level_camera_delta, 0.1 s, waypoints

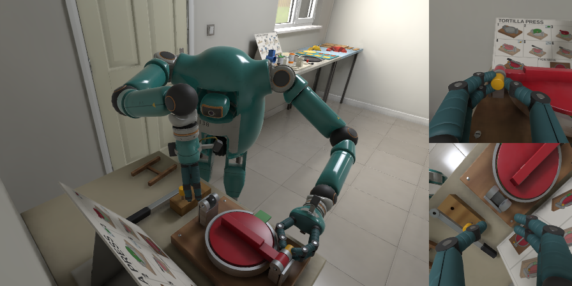R -39 430 487, 11 99 -11, 10 -12 -99, 46, tips 0 -32 145, 12 31 146, -12 31 146. L 193 503 369, -65 1 -76, -76 0 65, 9, tips 0 12 145, 12 -16 146, -12 -13 146. Base. Camera 579, 2 51 86, 100 -4 0

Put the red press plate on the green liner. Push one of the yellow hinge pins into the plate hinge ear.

R464500522500476510501t500500500i500501500m500501500 L501499501500500500491t500469482i500526488m500526487
